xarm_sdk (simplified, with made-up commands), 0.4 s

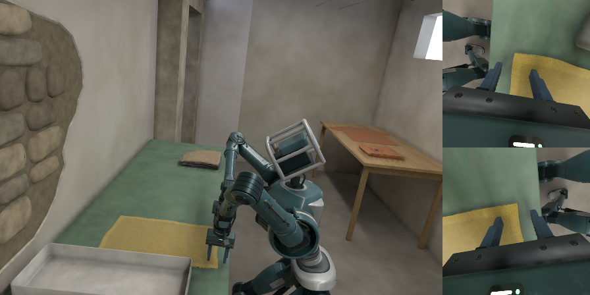R 310 -111 31, 6 0 -100, -100 0 -6, 54. L 314 133 31, 6 1 -100, 100 0 6, 54. Base. Camera 314 1239 866, 2 -95 -31, -99 -6 10
right.set_servo_cartesian([309.6, -110.6, 30.5, -176.6, 0.0, -90.1])
right.set_gripper_position(416)
left.set_servo_cartesian([313.6, 133.3, 31.3, 176.8, -0.3, 90.1])
left.set_gripper_position(417)
base.move(0.0, 0.0, 0.0)

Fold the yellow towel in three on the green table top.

right.set_servo_cartesian([309.9, -110.5, 20.4, -176.6, 0.1, -90.1])
left.set_servo_cartesian([313.5, 133.5, 20.8, 176.8, -0.3, 90.1])
base.move(-0.2, 0.0, 0.0)
